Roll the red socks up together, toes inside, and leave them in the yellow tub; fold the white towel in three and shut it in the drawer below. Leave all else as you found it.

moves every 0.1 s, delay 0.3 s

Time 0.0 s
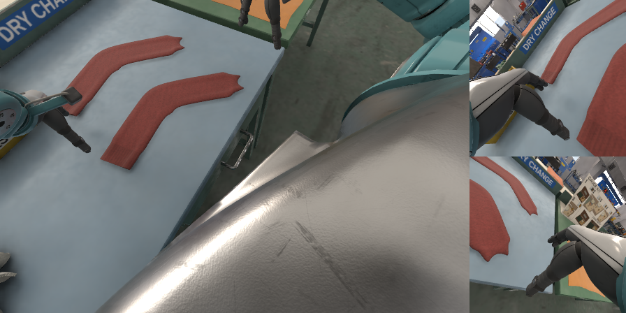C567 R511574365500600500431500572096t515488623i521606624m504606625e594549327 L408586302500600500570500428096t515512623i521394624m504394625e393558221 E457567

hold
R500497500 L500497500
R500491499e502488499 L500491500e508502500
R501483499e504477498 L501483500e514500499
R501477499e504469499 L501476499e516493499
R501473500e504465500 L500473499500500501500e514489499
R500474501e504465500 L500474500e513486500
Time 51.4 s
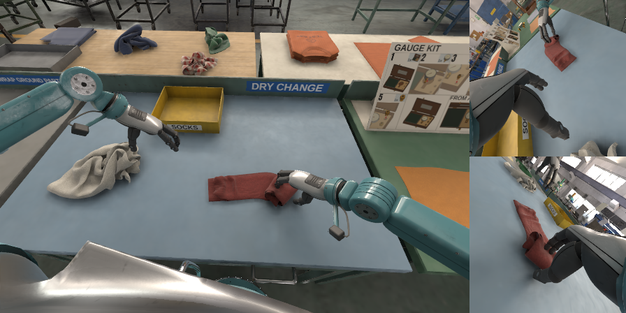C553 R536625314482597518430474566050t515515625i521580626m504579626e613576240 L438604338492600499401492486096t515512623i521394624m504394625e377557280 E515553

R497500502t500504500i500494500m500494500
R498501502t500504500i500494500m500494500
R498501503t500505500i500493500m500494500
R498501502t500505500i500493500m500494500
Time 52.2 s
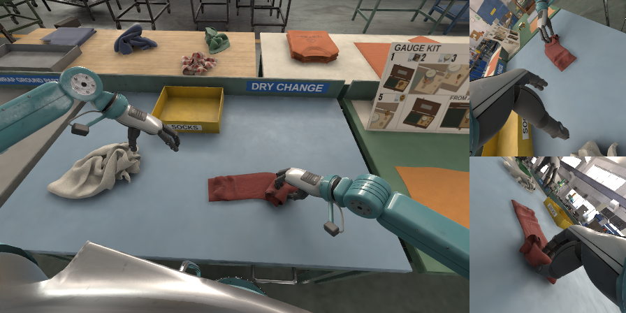C553 R534626316482597518430474566024t515526625i521566626m504565626e611577242 L438604338492600499401492486096t515512623i521394624m504394625e377557280 E515553

R498501502t500504500i500494500m500495500
R498500501499498499500t500505500i500493500m500494500
R497497502498495498500t500506500i500493500m500494500
R496494503497491496500t500507500i500492499m500494500
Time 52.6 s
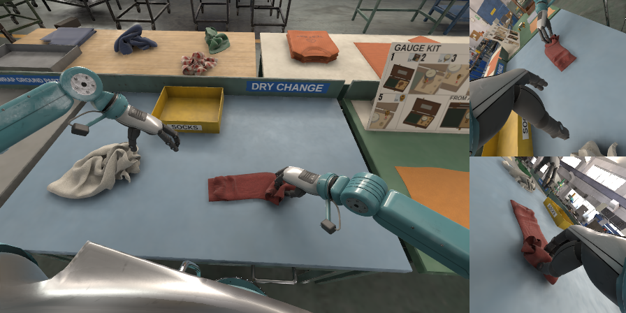C553 R533626318481597518430474566013t515530625i521559626m504558626e610577243 L438604338492600499401492486096t515512623i521394624m504394625e377557280 E515553

R494491503495488494500t500509499i500491498m500493499
R493488504495486493500t500506499i499493498m500495499
R492487505495485492500t500511497i499492497m501496498
R490487505494485491500t501516495i498490496m501495497
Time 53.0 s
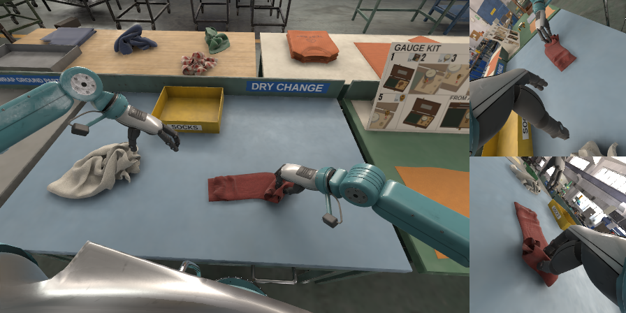C553 R531624318484598514423479560007t515532626i522554627m504553627e610575247 L438604338492600499401492486096t515512623i521394624m504394625e377557280 E515553

R488487505494487490500t501519495i499488496m501494497
R487488506494489488500
R486489506494491486500
R485492506494491485500
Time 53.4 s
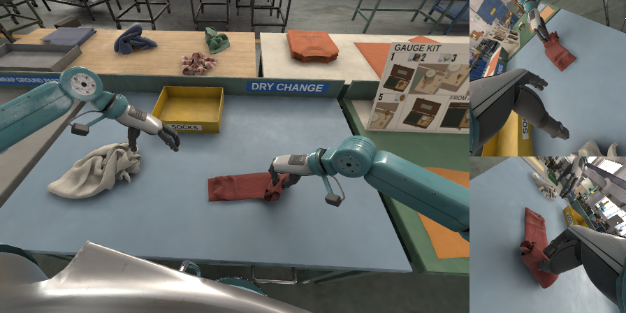C553 R528619320495600503410494544005t516532626i521552626m504551626e606568259 L438604338492600499401492486096t515512623i521394624m504394625e377557280 E515553

R483494505495490485500t500519494
R482498504496490485500
R482502504497490486500i497489496m500494497e465486524
R482506503497489486500
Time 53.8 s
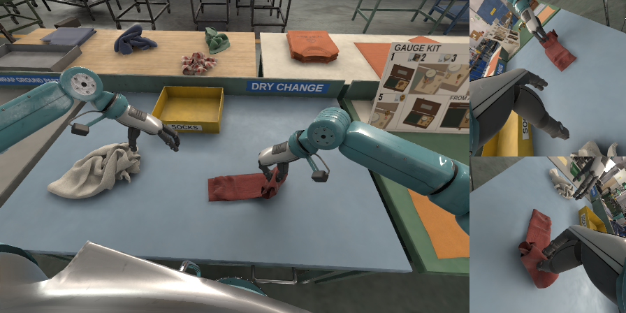C553 R523615322515599496406516530005t516531626i523551626m504551626e596562272 L438604338492600499401492486096t515512623i521394624m504394625e377557280 E515553

R482508502497489486500
R482510501498490486500
R483511501499491487500
R487510501499493490500
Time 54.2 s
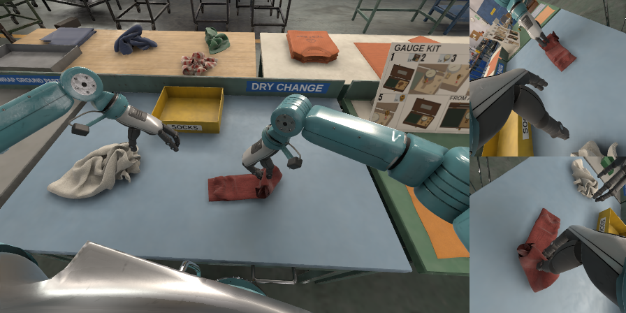C553 R516616323536593495408537514004t516531626i521550626m504551626e581557283 L438604338492600499401492486096t515512623i521394624m504394625e377557280 E515553

R492507500500495494500
R497503500500497497500
hold
hold
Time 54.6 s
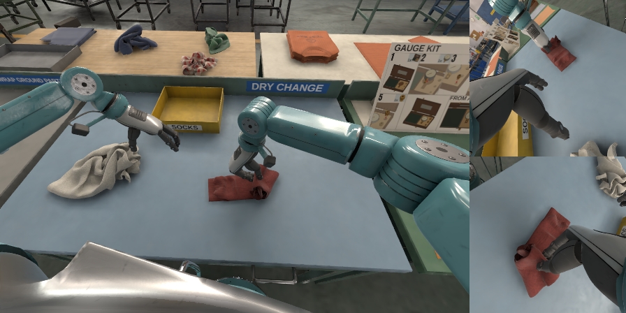C553 R511620323551586498414551503004t516531626i521550626m504550626e565556287 L438604338492600499401492486096t515512623i521394624m504394625e378557280 E515553

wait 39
R499500500i499491497m500495498
R499500500500499500500t500509497i500502500m500505500
R498500499500498501500t499492499i501520502m500520501
R497500499500498502500t499480499i501531501m500532501
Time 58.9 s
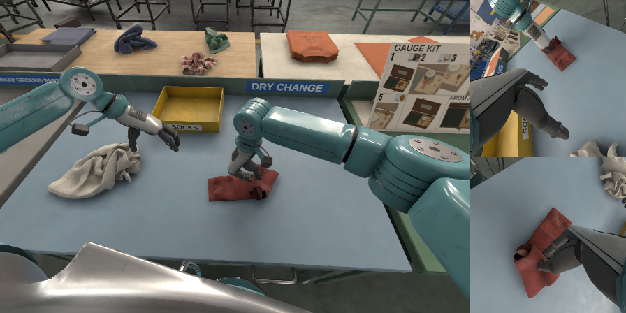C553 R510620323553585500415553501004t516531626i521550626m504550626e563555287 L438604338492600499401492486096t515512623i521394624m504394625e377557280 E515553

R496498500500497505500t500477499i500524499m500524499
R495496500500496509500t500486499i499515498m500513498
R496493500499496513500t500495499
R497491499499496515500
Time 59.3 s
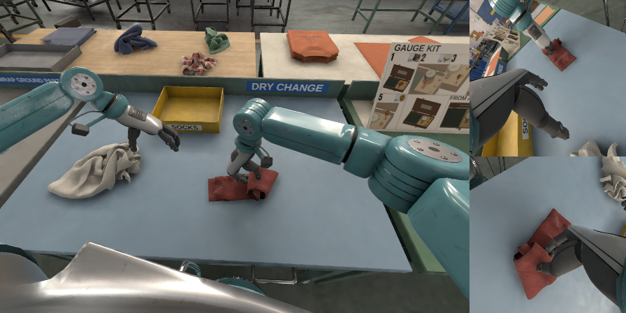C553 R509620323552585501415552499029t515525625i522568628m504569627e563556287 L438604338492600499401492486096t515512623i521394624m504394625e377557280 E515553

R501489500499498517500
R503488500499499517500i500499500
R506488500500501517500
R508489500500503516500
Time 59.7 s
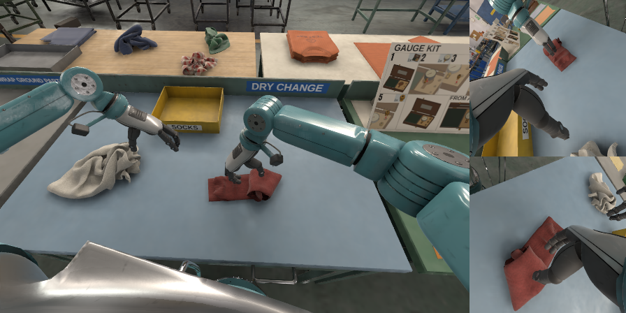C553 R507618323537593503407537494056t515511624i521583626m504582625e569558286 L438604338492600499401492486096t515512623i521394624m504394625e377557280 E515553

R511492500500506515500
R514495499500508514500e529509483
R517498498501510513500
R518499498501511513500
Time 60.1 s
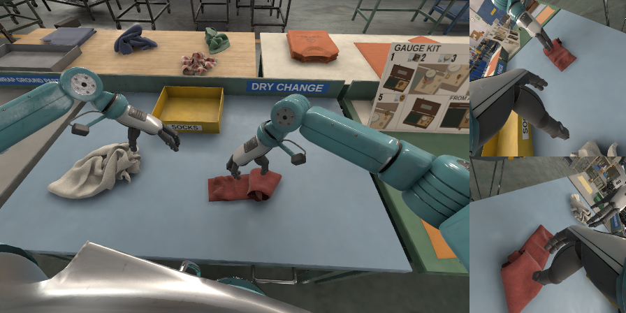C553 R508613323513599502401513495056t515511624i521582626m504582625e580561281 L438604338492600499401492486096t515512623i521394624m504394625e377557280 E515553

R517500498501512512500
R515500499501511511500
R512500499501508508500
R508500499500505506500
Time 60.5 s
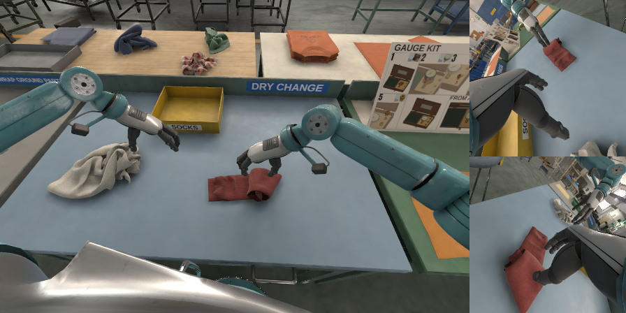C553 R514611323493600502401493508056t515511624i521582626m504582625e592566273 L438604338492600499401492486096t515512623i521394624m504394625e377557280 E515553

hold
R501501500500501501500
hold
hold
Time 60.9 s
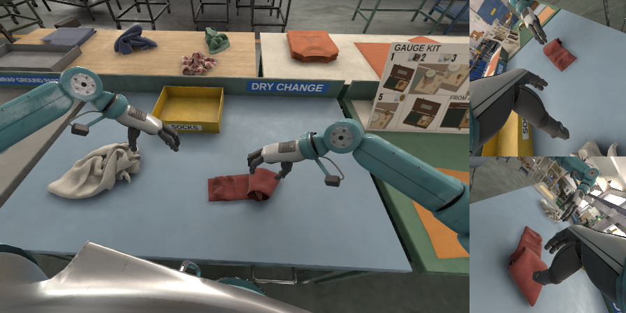C553 R518611322481598505404480521056t515511624i521582626m504582625e599570265 L438604338492600499401492486096t515512623i521394624m504394625e377557280 E515553

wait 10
R502502500500502501500
R504506499501505502500
R507510498501509503500
R510514498501512504500
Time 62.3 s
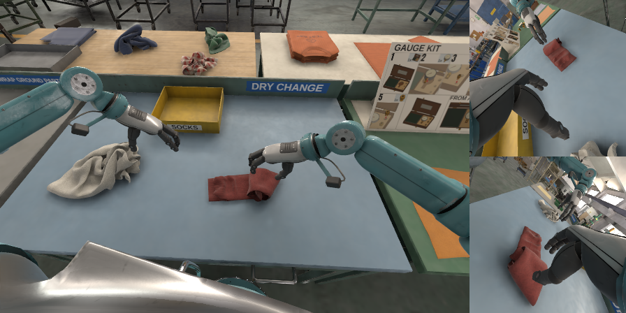C553 R519611322480598505405479521056t515511624i521582626m504582625e600570265 L438604338492600499401492486096t515512623i521394624m504394625e377557280 E515553

R510517498502513505500
R510518498502512504500
R507518498501508503500
R503517499501504502500
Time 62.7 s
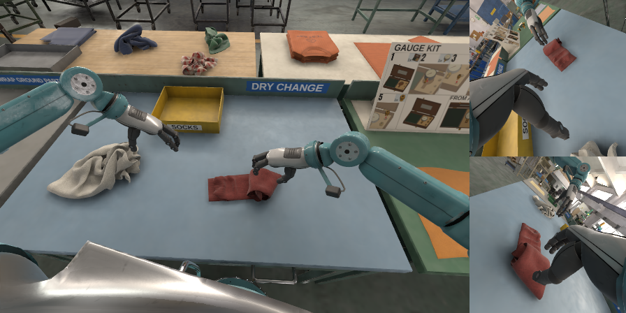C553 R521615322477597509409475532056t515511624i521582626m504582625e603573259 L438604338492600499401492486096t515512623i521394624m504394625e377557280 E515553

R501514500
R501509500
R500504500
R500501500
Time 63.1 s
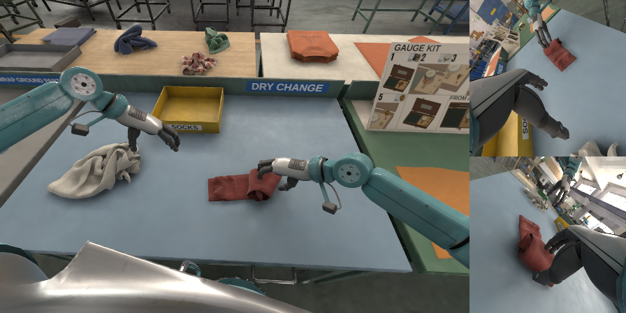C553 R524623322473595514415470543056t515511624i521582626m504582625e605577253 L438604338492600499401492486096t515512623i521394624m504394625e377557280 E515553

hold
hold
R499500501t500505500i500496500m500496500
R498500501m500495500
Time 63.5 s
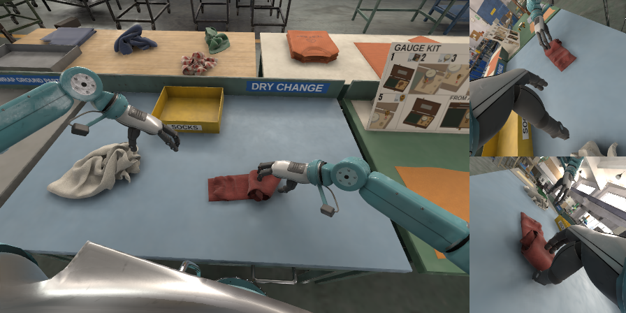C553 R524625322473595514415470543056t515511624i521582626m504582625e604578252 L438604338492600499401492486096t515512623i521394624m504394625e377557280 E515553

R497500501t500505500i501495500m500495500
R497500502t500504500i501495500m500495500
R497500502t500504500i500494500m500495500
R497501502t500504500i500494500m500495500
R497501501t500504500i500494500m500495500
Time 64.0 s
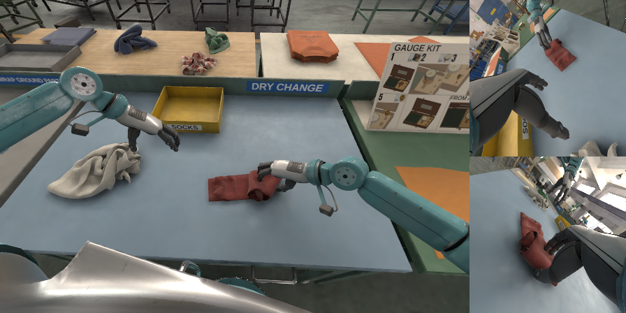C553 R523625322473595514415470543046t515516624i521577626m504577625e604578253 L438604338492600499401492486096t515512623i521394624m504394625e377557280 E515553

R497500501t500504500i500494500m500495500
R497500501t500504500i500493500m500495500
R497501502t500504500i500493500m500495500
R497501502t500504500i500493499m500495500
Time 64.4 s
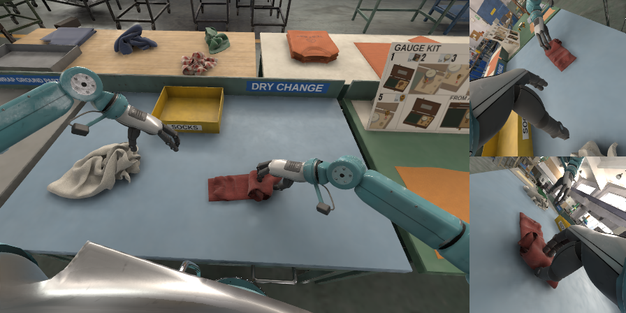C553 R522625323473595514415470543035t515520624i521570626m504571625e603579254 L438604338492600499401492486096t515512623i521394624m504394625e377557280 E515553

R497500501t500504500i500493499m500495500
R497500501t500505500i500493500m500495500
R497501501t500505500i500495500m500495500
R497501502t500505500i500494500m500495500
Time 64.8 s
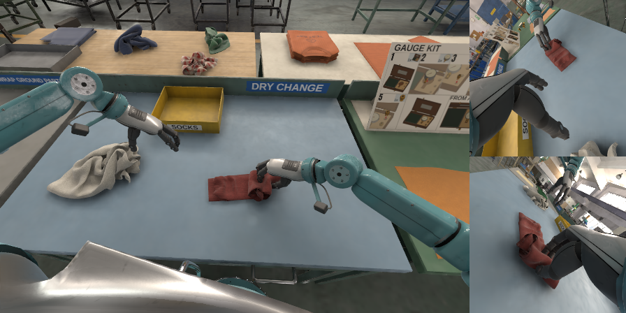C553 R521625324473595514415470543024t515524624i521562626m504564625e602579255 L438604338492600499401492486096t515512623i521394624m504394625e377557280 E515553

R497500501t500505500i500493500m500495500
R497499501500498499500t500506500i500493500m500495500
R497497500499495498500t500507500i500491498m500495500
R495494500498491496500t500508500m500494500
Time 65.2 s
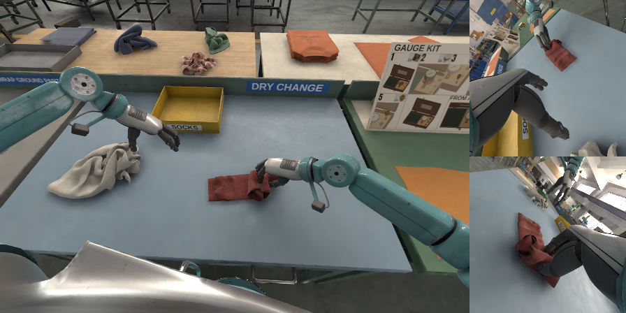C553 R519625324473595514415470543014t515529625i521557626m504558625e601579255 L438604338492600499401492486096t515512623i521394624m504394625e377557280 E515553

R493492500498488494500t500504499i499496499m500494500
R492490501498486493500i499497499m500494499
R492489501498485493500t501510498i499495499m501498499e489485523
R491488500498485492500t501515497i499493498m501498498
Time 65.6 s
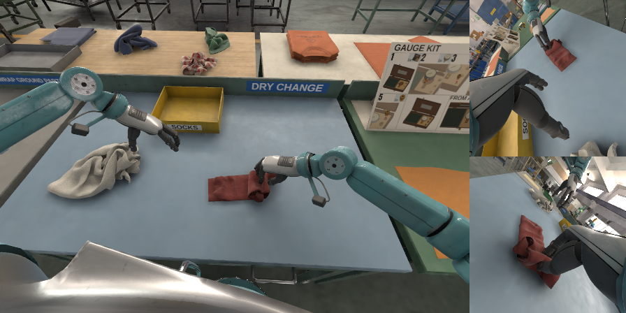C553 R518623324476597510410474535006t515531626i522551626m504553626e599578258 L438604338492600499401492486096t515512623i521394624m504394625e377557280 E515553

R490489500498486491500t501518495i499491496m501497497
R487489500498487490500t501518495i499489496
R485490500499489488500
R483490500499490486500
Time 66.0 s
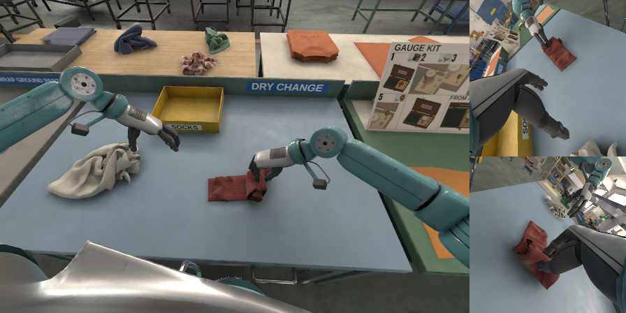C553 R515619324484599504403484518005t515531626i521551626m504552626e594572268 L438604338492600499401492486096t515512623i521394624m504394625e377557280 E515553

R482491500499491485500
R480493499500492485500
R478497498500495485500
R476503498501497484500
